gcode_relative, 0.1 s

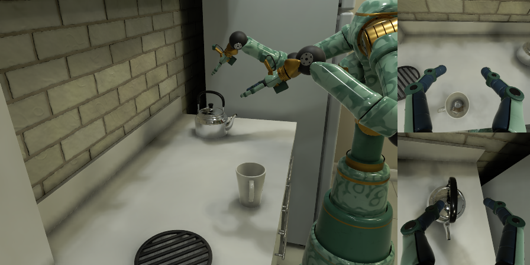R 576 -133 289, 62 -34 -71, -12 -93 34, 44, tips 0 -27 96, 0 27 97. L 356 318 332, 86 -8 -50, -10 -100 0, 39, tips 0 25 97, 0 -25 97. Camera 199 1107 565, 32 -86 -39, -94 -33 -5

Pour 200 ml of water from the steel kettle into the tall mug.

T1 G91 G1 X0.0 Y0.2 Z-7.8 A0.0 B0.0 C0.0 S44.1
T2 G91 G1 X0.2 Y0.3 Z-8.1 A0.0 B0.0 C0.0 S39.3
